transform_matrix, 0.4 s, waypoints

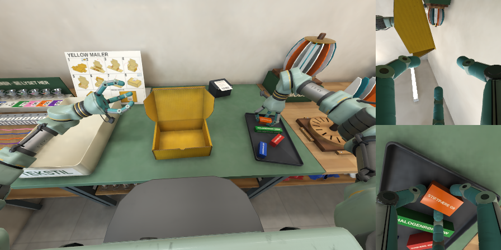R 562 -450 839, 0 0 -100, -26 -97 0, 47, tips 0 -32 146, 27 15 146, -27 15 146. L 545 214 1042, 33 -93 15, 81 19 -55, 70, tips 0 43 147, 37 -21 147, -37 -21 146. Base. Camera 105 -5 1329, 67 -4 -74, -6 -100 0
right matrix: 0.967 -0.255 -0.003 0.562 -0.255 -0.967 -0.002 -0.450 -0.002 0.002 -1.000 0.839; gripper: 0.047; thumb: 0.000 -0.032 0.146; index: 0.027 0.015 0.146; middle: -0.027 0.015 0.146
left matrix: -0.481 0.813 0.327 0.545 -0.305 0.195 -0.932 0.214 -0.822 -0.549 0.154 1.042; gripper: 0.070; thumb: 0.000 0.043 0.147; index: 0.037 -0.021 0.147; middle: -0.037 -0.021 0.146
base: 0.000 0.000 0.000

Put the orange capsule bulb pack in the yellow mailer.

right matrix: 0.967 -0.255 -0.003 0.561 -0.255 -0.967 -0.002 -0.449 -0.002 0.002 -1.000 0.860; gripper: 0.029; thumb: 0.000 -0.024 0.144; index: 0.016 0.009 0.143; middle: -0.016 0.009 0.143
left matrix: -0.481 0.813 0.327 0.546 -0.305 0.195 -0.932 0.214 -0.822 -0.548 0.154 1.042; index: 0.037 -0.020 0.146
